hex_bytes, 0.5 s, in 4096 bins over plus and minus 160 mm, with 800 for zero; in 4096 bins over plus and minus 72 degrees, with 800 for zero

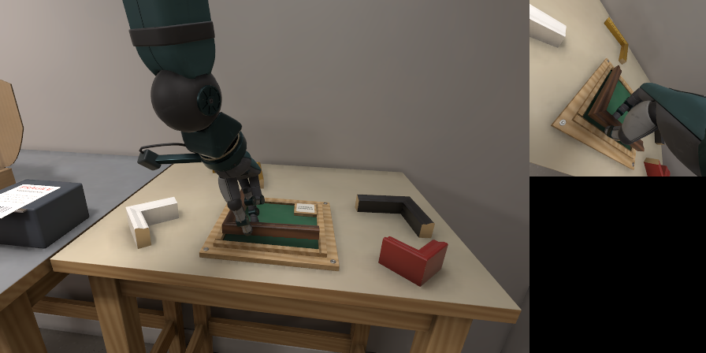R -18 248 427, 23 97 -12, 30 4 95, 8, tips 16 30 124, 15 62 126, 7 45 64. Camera 296, 1 36 93, 100 -2 0

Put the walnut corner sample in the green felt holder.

8117FB845800800800FFF7F47FB7FF8007F37F4800800800
